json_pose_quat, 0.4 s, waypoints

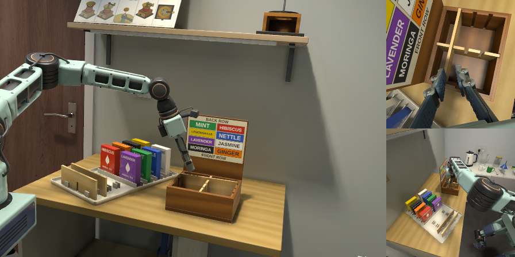R 482 -451 136, 12 -40 -91, -97 -23 -3, 23. Base. Camera -654 -468 503, 98 1 -21, 3 -100 8
{"arm": {"position": [0.482, -0.451, 0.136], "rotation": [0.121, 0.763, -0.610, 0.176], "gripper": 0.023}, "base": [0.000, 0.000, 0.000]}

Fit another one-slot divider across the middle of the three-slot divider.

{"arm": {"position": [0.484, -0.392, 0.139], "rotation": [0.084, 0.877, -0.430, 0.198]}}
